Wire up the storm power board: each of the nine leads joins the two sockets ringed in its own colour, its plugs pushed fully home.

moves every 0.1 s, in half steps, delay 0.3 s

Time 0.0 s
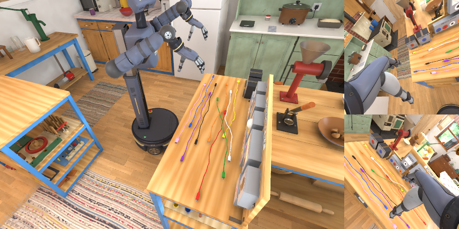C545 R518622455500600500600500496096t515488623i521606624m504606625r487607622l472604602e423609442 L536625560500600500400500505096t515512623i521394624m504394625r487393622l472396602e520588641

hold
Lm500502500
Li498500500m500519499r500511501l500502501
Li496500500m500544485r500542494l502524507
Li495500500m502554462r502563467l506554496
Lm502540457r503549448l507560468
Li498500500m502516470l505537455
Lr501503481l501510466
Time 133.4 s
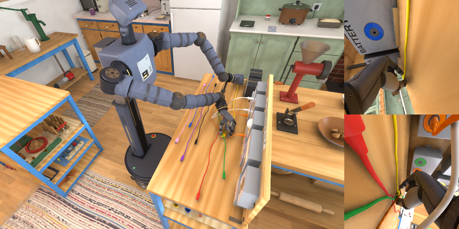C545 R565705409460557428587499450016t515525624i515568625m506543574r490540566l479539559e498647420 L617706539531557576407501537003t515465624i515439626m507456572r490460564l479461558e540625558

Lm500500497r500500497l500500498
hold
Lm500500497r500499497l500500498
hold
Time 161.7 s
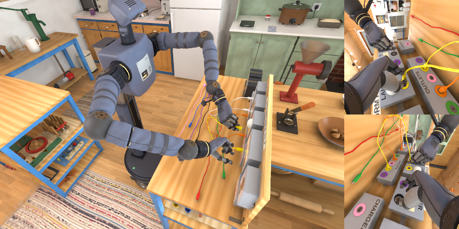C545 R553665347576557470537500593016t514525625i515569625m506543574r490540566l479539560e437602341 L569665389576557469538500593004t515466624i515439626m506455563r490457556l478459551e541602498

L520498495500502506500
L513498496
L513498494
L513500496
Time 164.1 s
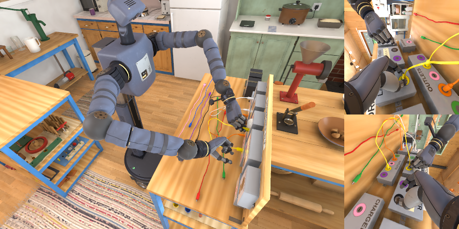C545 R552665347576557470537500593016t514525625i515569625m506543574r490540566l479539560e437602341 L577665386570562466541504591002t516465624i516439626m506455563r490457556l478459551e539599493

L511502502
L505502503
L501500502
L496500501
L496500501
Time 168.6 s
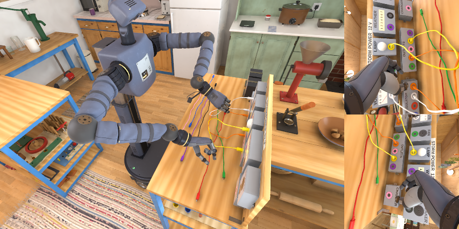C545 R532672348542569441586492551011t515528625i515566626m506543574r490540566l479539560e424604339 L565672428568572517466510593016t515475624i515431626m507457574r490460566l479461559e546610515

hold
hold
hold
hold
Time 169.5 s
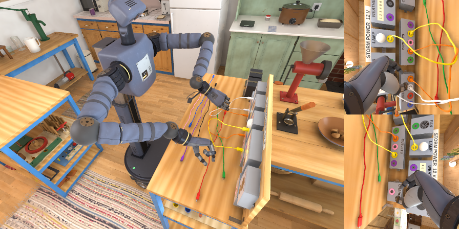C545 R531673348536570438590492543011t515528625i515566626m506543574r490540566l479539560e425606339 L565673433565573523457510590016t515475624i515431626m507457574r490460566l479461559e546611516

hold
B493500506
B479500519
B465499532
R492492509 B461499536
L490492509 B468499529
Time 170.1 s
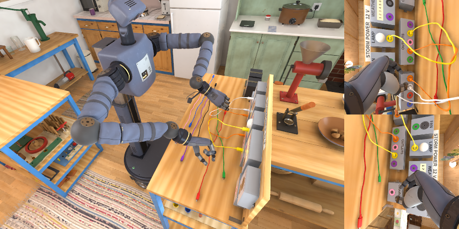C545 R532674349536570439589492544011t515528625i515566626m506543574r490540566l479539560e425606339 L565674434564573524456510589016t515475624i515431626m507457574r490460566l479461559e545611517

B483500515
R508510490 L510508491
hold
hold
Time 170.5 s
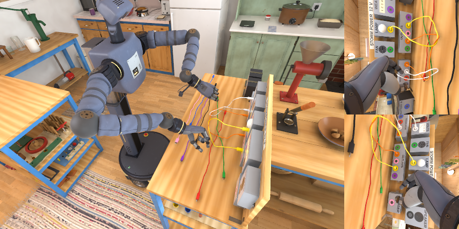C545 R527671366543569442585491552011t515528625i515566626m506543574r490540566l479539560e424606345 L552672454563572529448511585016t515475624i515431626m507457574r490460566l479461559e528611532

hold
R492490508
hold
hold
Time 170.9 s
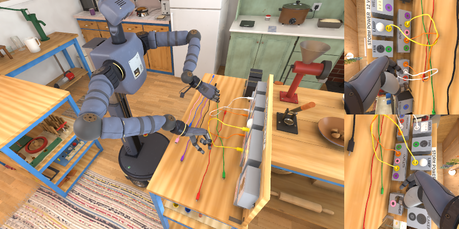C545 R530674364542570442585492552011t515528625i515566626m506543574r490540566l479539560e424606345 L555674452562573530448510585016t515475624i515431626m507457574r490460566l479461559e526611534

hold
hold
R509500496502512501500 L507502523499486502500
R524506488505526503500e536510504 L516506543497472505500
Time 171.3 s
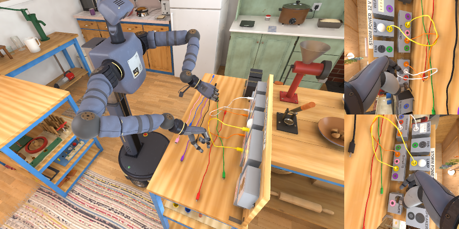C545 R529673365542570442585492552011t515528625i515566626m506543574r490540566l479539560e424606345 L554673452562573529448510585016t515475624i515431626m507457574r490460566l479461559e526611533

R533510484507530503500e549512509 L524510552497468505500
R533512482507530504500 L527510553497466505500
R530508481507530503500 L524510552497466505500
R528510481507530503500 L522510552497466507500
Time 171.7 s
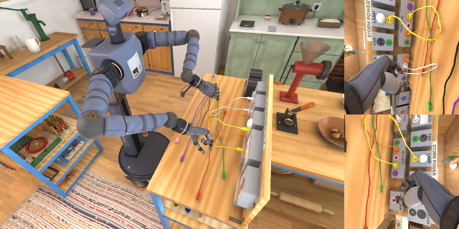C545 R531674363534572439591492541011t515528625i515566626m506543574r490540566l479539560e428607346 L556674458556574536438510577016t515475624i515431626m507457574r490460566l479461559e526612535

R530508481507530503500 L523506554497466505500
R531510483507530503500 L525508554497466505500e499502515
R532514480507530503500 L525510554497466507500
R534518480507530503500 L524510552497466505500
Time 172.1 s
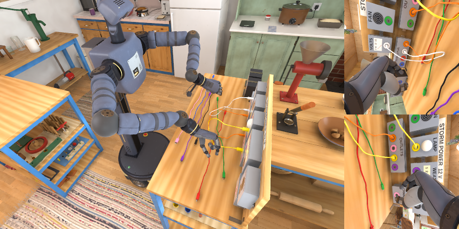C545 R538676358518576438598492520011t515528625i515566626m506543574r490540566l479539560e439607348 L561676470543578547420508559016t515475624i515431626m507457574r490460566l479461559e526615538

R536526479507530504500e558510530 L522518550497466505500
R538532479507528503500e557512532 L521528548497468505500
R535538484504520501500e550518530 L519538537497474505500
R528538487502514501500 L511546522499480504500
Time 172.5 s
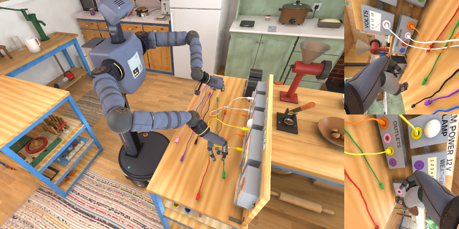C545 R544680354502580440600494497011t515528625i515566626m506543574r490540566l479539560e450609353 L565679482527580554407506537016t515475624i515431626m507457574r490460566l479461559e526616542

R518532490 L506542509500486502500
R513526493500504500500 L500536502500492500500
R507512496 L500518500
R502504501
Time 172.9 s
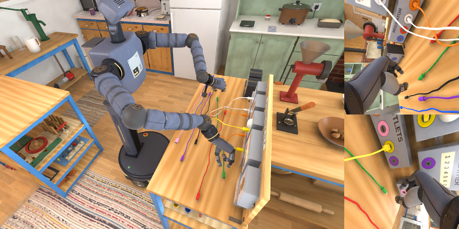C545 R551688351492582443598497482011t515528625i515566626m506543574r490540566l479539560e461612359 L568687489513582556402503519016t515475624i515431626m507457574r490460566l479461559e525621542

hold
hold
R500518500486502503500 L500518498514500499500t500498500i500503500
R500538502473502506500 L499538494528498496500t501494499i501508498
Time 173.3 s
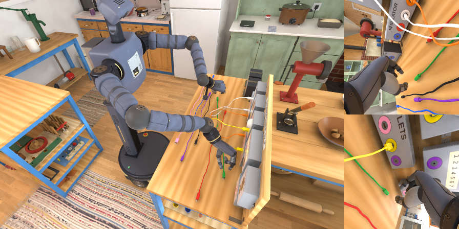C545 R552691350492582443598497481011t515528625i515566626m506543574r490540566l479539560e463615361 L568691489512582556401503517016t515475624i515431626m507457574r490460566l479461559e525624541

R503548505465502508500 L498548492536498494500t500498500i500502500
R503546503464504506500 L501546494536500494500t501493498i501507498r500500499l500500499
R501542506470502505500 L499542496530500495500t500502501i500498501r500500501l501500500e490528439
R499538504478502503500 L497536497521500495500t500502501r500500501l500500501
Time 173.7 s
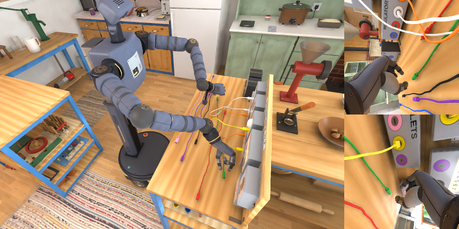C545 R552696350489573433598497481011t515528625i515566626m506543574r490540566l479539560e466618364 L568696489513573567401503516010t515471624i516436625m507457574r490460566l479461559e525627535

R499530502486502503500 L498530499512500497500i499496501l500500501
R500522502 L500522500
R500512500 L500512500r500500499
hold
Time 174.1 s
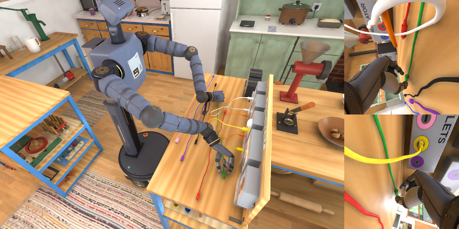C545 R552704350485558420598496479011t515528625i515566626m506543574r490540566l479539560e474627373 L568704488515558580401503516011t515472624i516435625m507457574r490460567l479461560e523633522

hold
L500502500500500500500
Rt502505500i500495500 Lt502496500i500504500
Rt502506500i501494500 Lt502495500i500505500
R500500500t502506500i501494500 L500500502i501505500
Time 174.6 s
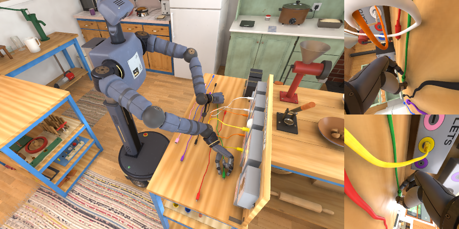C545 R552706351485557419598497479011t513528624i515566626m506543574r490540566l479539560e475629375 L568706488515558580401503516011t513471624i515434625m507457574r490460566l479461560e522635520

R500500500t502506500i501493500 Lt502495500i501506500
Rt501505500i501493500 Lt501495500i500506500
Lt501496500i501506500
Rt501507498i501492497m500500499r500500499l500500499 Lt501497499i501504499
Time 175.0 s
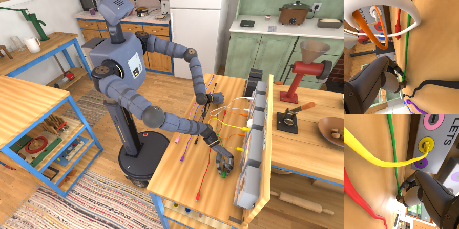C545 R552706351485557419598497479004t514533625i516561626m506543574r490540566l479539560e475629375 L568706488515557580401503516005t514468624i516439626m507457574r490460566l479461560e522635520

Rt502513495i502486494m500500497r500500497l501500497 Lt502491497i502510496m500500499r500500498l500500498
Rt502516494i503484493 L500502500t502485494i503516493m500500497r500500497l501500497
Rt502513495i502486495m500500497r500500497l501500497 Lt502483494i503518493r500500497
Rt502514495i503485494m500500497r500500497l501500497 Li503518493m500500497r500500497l501499497
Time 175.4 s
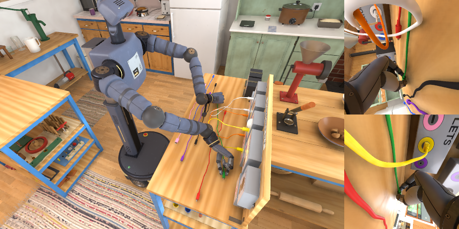C545 R552706351485557420598497479001t514535625i516558626m506543574r490540566l478539560e475629374 L568706488515557580401503516002t514466625i516441626m506457574r490460566l479461560e522635521

Rt502513496i502486495m500500497r500500497 Lm500500497r500500497
Rt502514495i503485494m500500497r500500497l500500498 Lm500500497r500500497l500500498
R500496500t502517494i503482493m500500497r500500497l500500498 L500496500m500500497r500500497l500500498
R500476500m500500497l500500498 L500470500
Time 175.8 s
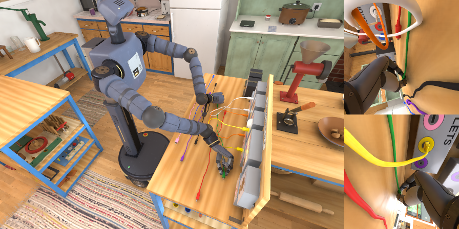C545 R552706350485557419598497479000t514536624i516558626m506544570r490540562l479539555e475629374 L568706488515557580401503516000t514464624i516442626m507456570r490460562l479460556e522635521

R499450504500498500500t502514495i502485495m500500497r500501498l500501498 L500438500t502486496i502515495m500500497r500499497l500499498
R495432522500492500500t502509497i502490497m500500497 L500414502500506500500t502492498i502510497m500500497l500499498e516442527
R487428542500486500500t501507498i501492498m500501498 L503404505500514500500t501493498i501508497m500500497e517432537
R484430557500482500500t501508498r499501499l500501499 L506416507500524500500m500499498r500498499l500499499e513434548
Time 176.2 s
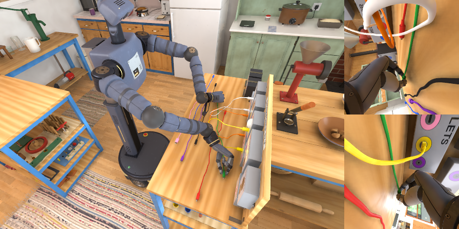C545 R552703351485557419598497479000t514536624i516558626m506544566r490540558l479539553e474628374 L568702488515558580401503517000t514465624i516443626m507456567r490460559l479460553e522634521

R484434563500480500500t501510497i501490496m500501499 L508438508500532500500e508448554
R487438567498478500500t501512496i502488495r500501499l500501499 L509456504502536500500i501508498e504456552
R489444568499474502500t501514495i502487495r500502499e482470484 L508466498502536500500e502462543
R492456565500470502500t502515495i503485495e482478486 L505474495502536501500e501466541
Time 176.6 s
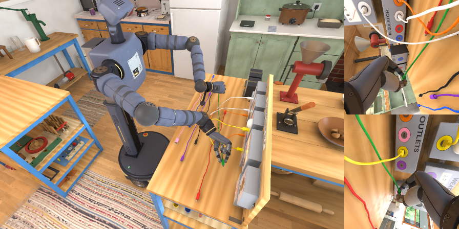C545 R550688360494557418599497490001t514535624i516558626m507545564r490541557l478541552e470617368 L569684489526558577405503530002t515466624i516443625m507456564r490458557l478459552e526621529

R497466558500468500500t502517494i503484494e487478489 L504478491500538502500e495472542
R504474554500468500500t502515495i502485494 L506480488500538500500e496474544
R506480552500468502500t502509497i501490496m500500499 L506482488500536500500e495476540
R507484550500468502500t501508498i501492498 L504484489500536500500e493476541
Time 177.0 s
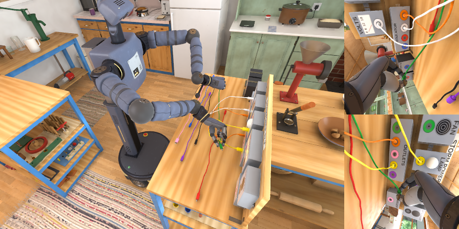C545 R549677374511557419599497511001t514536624i516558626m507545563r490543556l478542551e467610364 L572677488546557568416502555002t515466624i516442626m507455563r490458556l478458551e526612539

R509486547500468500500m500499500 L504486489500538500500
R509486547500468500500m500500501 L503486487500538500500
R509484547500468500500m500500501 L503484487500538500500t501491498i502509497
R507484550500468502500 L503486487500538502500t500492498i501508497
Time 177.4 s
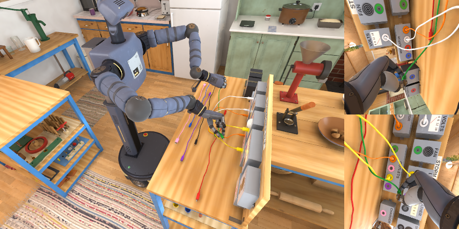C545 R551672386530557423594498535001t514535624i516558626m507545562r490543556l478542551e465606363 L573673485563557553435502576002t515466624i516442626m507455563r490458556l478458551e525607548

R509486547500468502500 L505486487500536502500i502509497
R509486547500468500500e498484500 L505488487500536500500t500491497i501509497e488484536
R508486545500468500500 L505488487500538500500t501489496i502510496e487486534
R508486545500468500500 L505488487500538500500t501492497i501508497e487488532
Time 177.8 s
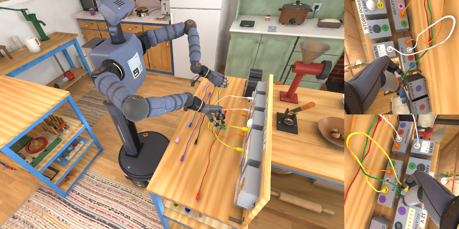C545 R553669397547557432583499556001t514535624i516558626m507545563r490543556l478542551e463604362 L575670481575557533459501591002t514466625i516442626m507455563r490458556l478458551e523604557

R508488545500468500500 L507492488500538500500t501491497i501510497e488492527
R510488545500468502500 L509494488500538500500t501489497i501512496
R512492544500468502500 L509496486500538502500t501491498i502510497m500500499r499499499
R516504543500468500500 L511498485500538502500t501489497i502511496
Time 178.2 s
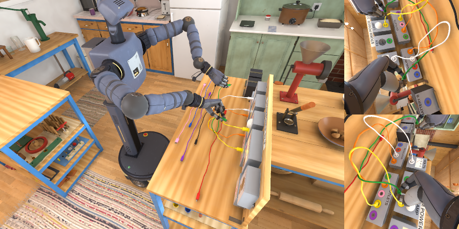C545 R556666407561557445567499574001t514535624i516558626m507545563r490543556l478542551e463601362 L576667477582556512485501599002t514465624i516442625m507455563r490458556l478458551e520601564

R522518540500468500500 L512502483500538500500t501487496i502513495
R527546529500474502500 L516514482500536500500t501489496i501511496
R532570515500482500500t502509497i502491496 L522530481500536502500t501490497i501509497
R531584501500490500500t502511497i502489496 L528558479500528502500t501492498i501507498
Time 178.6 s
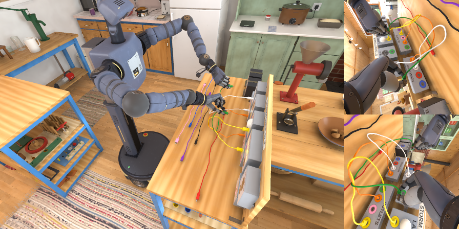C545 R559666417572557461548500588001t514535624i516558626m507545563r490543556l478542551e464600363 L578667473582557489514500599002t514465624i516443626m507455563r490457556l478458551e518600568

R531584491t501509497i501491497 L532584480500516500500i501508497
R534572486i501492498 L535590482500508500500t501489497i502510497
R540558485 L539580483t501491497i501509497
R541538482t502508498 L545558481t502489497i502511497
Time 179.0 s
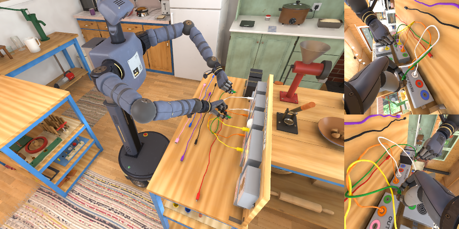C545 R566681420576557469537500593001t514535624i516558626m507545563r490543556l478542551e468611366 L583676468577557471535500594002t514465624i516442626m507455562r490457556l478458551e520607566

R541524482i501491497 L547540481t501491498i501510497
R536512486 L543520482t501492498i501509497
R526508490 L534512486t501491498m500500501
R515502494 L519502494i501509497
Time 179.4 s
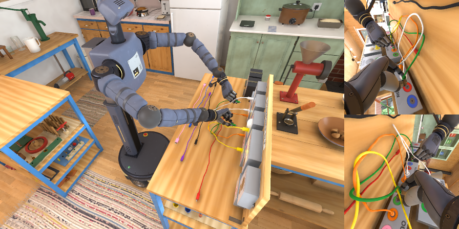C545 R575692417576557469537500593001t514535624i516558626m507545563r490543556l478542551e472624370 L593691464576557469538500593002t515465624i516443626m507455562r490457556l478458551e522624557

Lr500500501
hold
hold
L500500498
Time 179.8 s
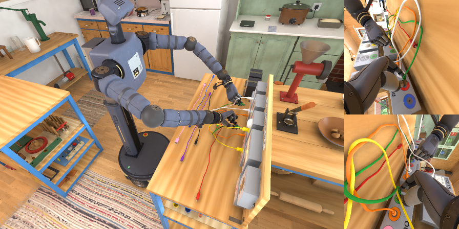C545 R580694415576557470537500593002t514535624i516558626m507545563r490543556l478542551e474626373 L599694462576557469537500593002t514466625i516443626m507455563r490457556l478458551e524628549

hold
R500500498
hold
hold
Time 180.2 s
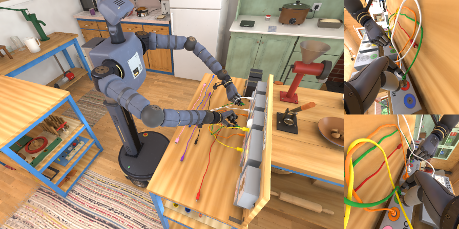C545 R580694415576557470537500593002t515535624i516558626m507545563r490543556l478542551e474626373 L599694462576557469537500593002t514466625i516443626m507455563r490457557l478458551e524628549

hold
R509500496499500496500
R519502494498498492500
R519502494
R515500494
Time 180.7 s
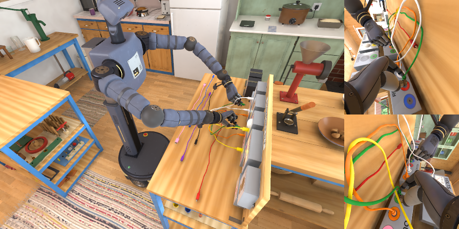C545 R580694415576557470537500593002t515535624i516558626m507545563r490543556l478542551e474626373 L599694462576557469537500593002t514466625i516443626m507455563r490457557l478458551e524628549

R513498495
R513500495
R511500495
R510500491
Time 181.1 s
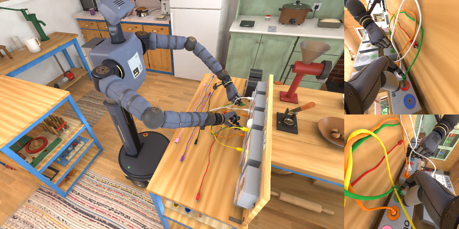C545 R584694413578555470536500593002t515535624i516558626m507545563r490543556l478542551e474630374 L599694462576557469537500593002t514466625i516443626m507455563r490457557l478458551e524628549

Rt500511497i502490497
Rt500513496i502488496
Rt500514495i502486495
Rt500516495i502484494m500500499
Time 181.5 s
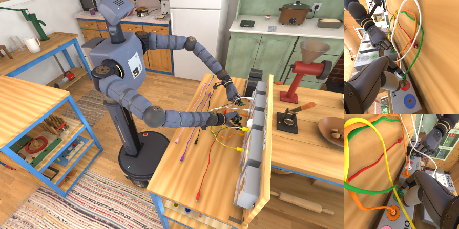C545 R586694412578555470536499593002t516534625i516557626m507545563r490543556l478542551e475630376 L599694462576557469537500593002t514466625i516443626m507455563r490457557l478458551e524628549

Rt500520493i503481492
R507500494t501521492i504479491
R509500494t501521492
R509498494
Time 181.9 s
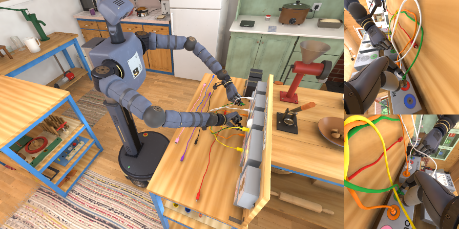C545 R586694412578555470536499593001t516535624i516557626m507545563r490543556l478542551e475630376 L599694462576557469537500593002t514466625i516443626m507455563r490457557l478458551e524628549

hold
R508500492
hold
hold
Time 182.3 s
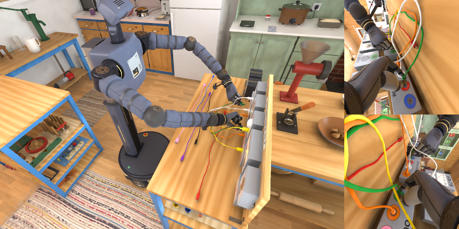C545 R586694412578555470536499593001t516535624i516557625m507545563r490543556l478542551e476630376 L598693462576557469537500593002t514466625i516443626m507455563r490457557l478458551e524628549

hold
R507500494t500519493i504481492
R507502494t499518494i503482493
R505502497t499517494i499483493
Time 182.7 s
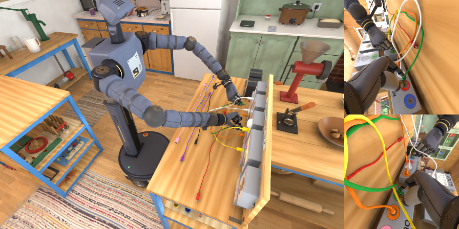C545 R586694412578555470536499593001t516535624i516557625m507545563r490543556l478542551e476630376 L598693462576557469537500593002t514466625i516443626m507455563r490457557l478458551e524628549

R502504501t501516494
Ri502484494
Rt504516495i503485494
hold
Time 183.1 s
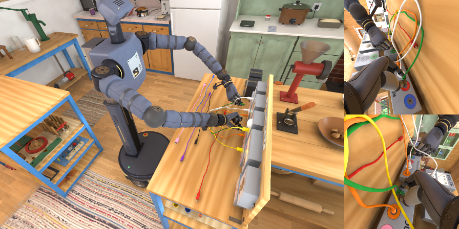C545 R586694412578555470536499593000t513536624i517557626m507545562r490543556l478542551e476630376 L598693462576557469537500593002t514466625i516443626m507455563r490457557l478458551e524628549

hold
Rt502508498i501492498
Rt499500500i501500500
Rt500499500i500501500
